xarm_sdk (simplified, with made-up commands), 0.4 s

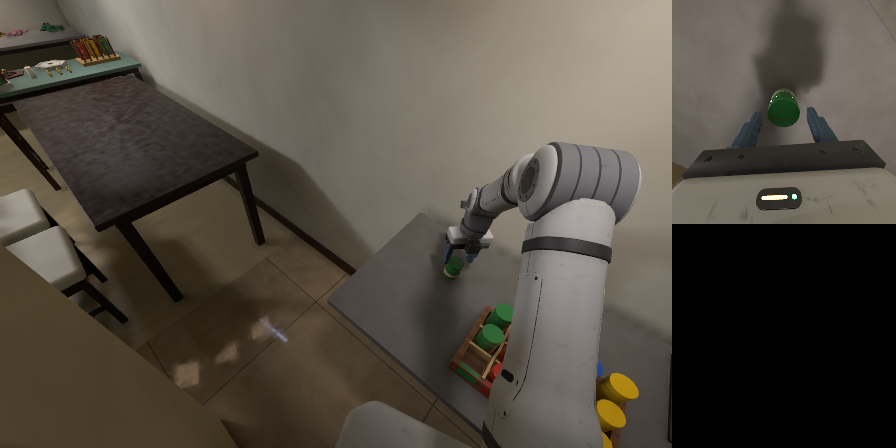R 646 78 80, 0 0 -100, 45 -89 0, 64. Base. Camera -3 184 773, 64 30 -71, 42 -91 0
arm.set_servo_cartesian([646.0, 78.0, 80.5, -179.8, -0.1, 26.9])
arm.set_gripper_position(497)
base.move(0.0, 0.0, 0.0)

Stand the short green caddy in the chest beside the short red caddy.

arm.set_servo_cartesian([646.3, 77.9, 56.1, -179.9, -0.1, 26.9])
arm.set_gripper_position(436)
